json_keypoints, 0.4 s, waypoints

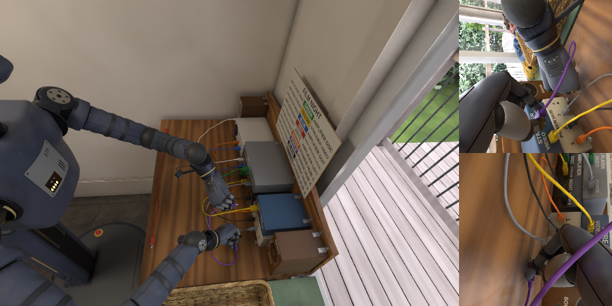R 663 -137 14, 56 -28 -78, 46 89 0, 0, tips 9 57 117, 21 30 115, 7 47 63, -10 43 56, -22 42 51. L 640 -50 163, 64 -1 -76, 1 100 0, 2, tips 15 -35 124, 17 -57 126, 7 -45 62, -10 -43 56, -22 -42 50. Base. Camera 532 -439 870, 14 66 -74, 99 -12 9
{"right": {"points": [595.7, -103.0, 107.1, 658.6, -146.0, 13.9, 667.7, -128.2, 13.9], "thumb": [8.9, 56.8, 116.5], "index": [20.7, 30.5, 115.0], "middle": [6.6, 46.8, 62.8], "ring": [-10.0, 43.2, 56.2], "little": [-22.1, 41.8, 51.1]}, "left": {"points": [562.1, -49.2, 254.5, 639.7, -39.5, 162.8, 639.4, -61.1, 162.8], "thumb": [15.4, -34.8, 124.4], "index": [16.7, -57.4, 126.1], "middle": [6.7, -45.2, 62.0], "ring": [-10.0, -43.3, 55.7], "little": [-21.9, -42.3, 50.4]}, "base": [0.0, 0.0, 0.000]}

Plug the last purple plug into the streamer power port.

{"right": {"points": [596.0, -102.8, 105.8, 653.4, -156.5, 12.4, 673.4, -117.2, 12.5], "thumb": [15.6, 18.5, 124.6], "index": [13.7, 77.2, 125.8], "middle": [6.6, 43.7, 72.2], "ring": [-10.0, 41.6, 61.2], "little": [-21.8, 39.3, 56.6]}, "left": {"points": [562.5, -49.1, 254.3, 640.0, -40.3, 162.6, 639.7, -60.3, 162.6], "thumb": [17.8, -49.2, 119.6], "index": [18.6, -42.7, 120.5], "middle": [6.6, -45.1, 62.3], "ring": [-10.1, -43.8, 55.2], "little": [-21.5, -42.2, 50.4]}, "base": [0.2, 0.0, 0.000]}
